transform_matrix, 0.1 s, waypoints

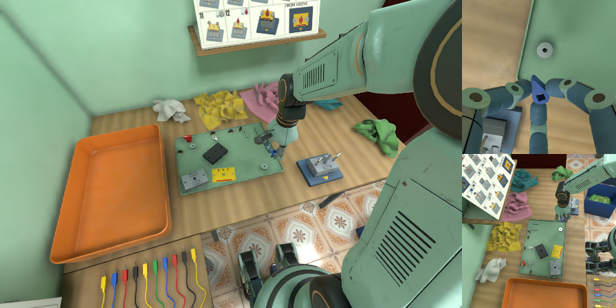R 378 -19 113, 0 1 -100, 98 -19 0, 16, tips 0 -16 147, 14 8 147, -14 8 147. Base. Camera 47 197 633, 55 -10 -83, -18 -98 0
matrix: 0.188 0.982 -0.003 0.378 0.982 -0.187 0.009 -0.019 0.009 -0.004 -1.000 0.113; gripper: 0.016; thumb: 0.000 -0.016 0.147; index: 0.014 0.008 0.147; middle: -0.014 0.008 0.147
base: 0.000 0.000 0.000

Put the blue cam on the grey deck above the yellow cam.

matrix: 0.539 0.842 -0.002 0.349 0.842 -0.539 0.004 -0.131 0.002 -0.003 -1.000 0.134; gripper: 0.001; thumb: 0.000 -0.014 0.147; index: 0.011 0.005 0.146; middle: -0.012 0.007 0.146
